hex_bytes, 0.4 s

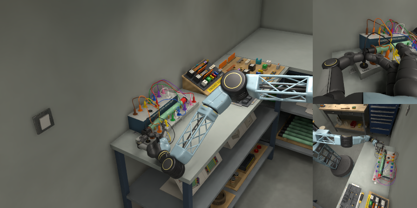R -115 1032 1372, -43 1 90, 90 0 43, 3, tips 0 -15 159, 30 95 176, 0 11 160, -30 95 176. Base. Camera 1099, -4 52 85, 100 7 0

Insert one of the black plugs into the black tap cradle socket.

7DA808800800800800FFF800800800800800800800800800800800800800800800
